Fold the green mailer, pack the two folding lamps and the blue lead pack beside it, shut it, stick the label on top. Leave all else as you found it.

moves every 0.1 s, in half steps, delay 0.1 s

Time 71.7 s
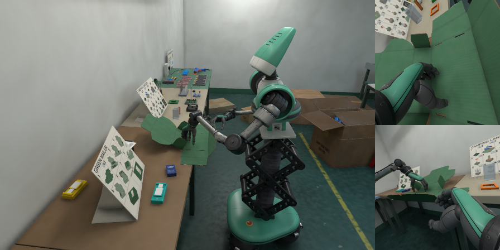C524 R557700686479546414408461501049t515515624i521579626m504578625r487579622l473580609e663666701 L506697625499598480541482410078t515498624i525402625m504408625r487408622l472407607e564661546

L523488513504450501500i496506501l500499500
L524490512504448501500i496508501
L522492511507448501500
L518494512507450501500
L510498513506450502500
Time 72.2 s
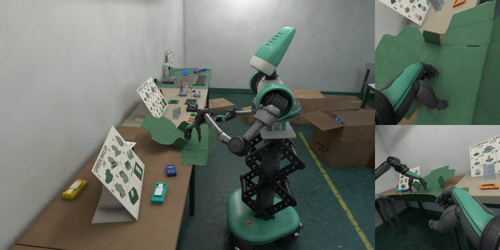C524 R557700686479546414408461501049t515515624i521579626m504578625r487579622l473580609e663666701 L512694628506599487576487436076t515499624i521407626m504408625r487408622l472406607e569667549

L504504514506450502500
L501508514506450502500
L503510515507450501500
L501508514507450501500e504508529
R500500500 L501506511504458501500e492498519
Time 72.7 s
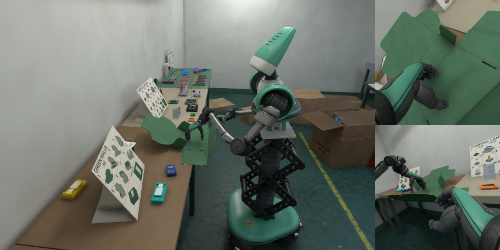C524 R557700686479546414408461501049t515515624i521579626m504578625r487579622l473580609e663666701 L513695632509600497597491476076t515499624i521408626m504408625r487408622l472406607e573670557

L501504506502476501500e491494508
hold
L500500500
hold
hold
hold
